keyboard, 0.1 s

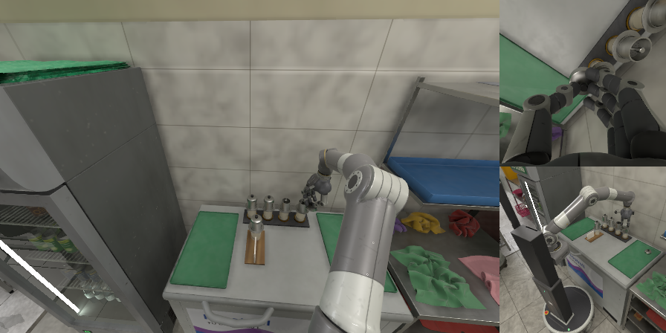R 334 681 725, -5 100 8, -51 -9 86, 11, tips 0 -16 175, 30 13 177, 0 19 179, -30 13 177. Base. Camera 901, 0 53 84, 100 0 0

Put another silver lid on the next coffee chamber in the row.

> a19 w14 x11
